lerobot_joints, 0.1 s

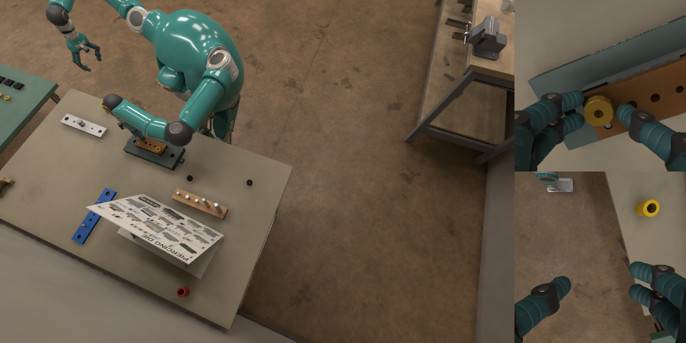R joints 68 116 -43 131 116 -87 39, 294 -372 1068, 1 0 -100, 100 0 1, 53, tips 0 -36 145, 12 34 146, -12 34 146. L joints 93 35 -70 102 -93 92 166, 413 4 940, 1 0 -100, 16 99 1, 29, tips 0 24 145, 12 -23 147, -12 -22 147. Torso joints 471. Base. Camera 579 846 1983, -31 -26 -92, -61 79 -2
{"right_j1.pos": 68.5, "right_j2.pos": 115.8, "right_j3.pos": -43.0, "right_j4.pos": 130.6, "right_j5.pos": 116.1, "right_j6.pos": -87.4, "right_j7.pos": 38.9, "right_grip.pos": 42, "right_thumb_x.pos": 0.0, "right_thumb_y.pos": -35.8, "right_thumb_z.pos": 144.8, "right_index_x.pos": 11.5, "right_index_y.pos": 34.4, "right_index_z.pos": 146.3, "right_middle_x.pos": -11.5, "right_middle_y.pos": 34.4, "right_middle_z.pos": 146.2, "left_j1.pos": 92.9, "left_j2.pos": 34.9, "left_j3.pos": -70.2, "left_j4.pos": 101.5, "left_j5.pos": -93.2, "left_j6.pos": 91.9, "left_j7.pos": 166.0, "left_grip.pos": 23, "left_thumb_x.pos": 0.0, "left_thumb_y.pos": 23.8, "left_thumb_z.pos": 145.4, "left_index_x.pos": 11.5, "left_index_y.pos": -22.9, "left_index_z.pos": 147.0, "left_middle_x.pos": -11.5, "left_middle_y.pos": -22.3, "left_middle_z.pos": 146.7, "t1.pos": 471.3, "forward.pos": 0.0, "left.pos": 0.0, "turn_left.pos": 0.0}

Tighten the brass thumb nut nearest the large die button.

{"right_j1.pos": 68.5, "right_j2.pos": 115.8, "right_j3.pos": -43.0, "right_j4.pos": 130.6, "right_j5.pos": 116.1, "right_j6.pos": -87.4, "right_j7.pos": 38.9, "right_grip.pos": 42, "right_thumb_x.pos": 0.0, "right_thumb_y.pos": -35.7, "right_thumb_z.pos": 144.7, "right_index_x.pos": 11.5, "right_index_y.pos": 35.5, "right_index_z.pos": 146.3, "right_middle_x.pos": -11.5, "right_middle_y.pos": 35.5, "right_middle_z.pos": 146.2, "left_j1.pos": 93.0, "left_j2.pos": 34.9, "left_j3.pos": -70.2, "left_j4.pos": 101.4, "left_j5.pos": -93.1, "left_j6.pos": 92.0, "left_j7.pos": 166.5, "left_grip.pos": 23, "left_thumb_x.pos": 0.0, "left_thumb_y.pos": 23.3, "left_thumb_z.pos": 145.4, "left_index_x.pos": 11.5, "left_index_y.pos": -22.2, "left_index_z.pos": 146.9, "left_middle_x.pos": -11.5, "left_middle_y.pos": -21.8, "left_middle_z.pos": 146.6, "t1.pos": 471.3, "forward.pos": -0.1, "left.pos": 0.0, "turn_left.pos": 0.0}
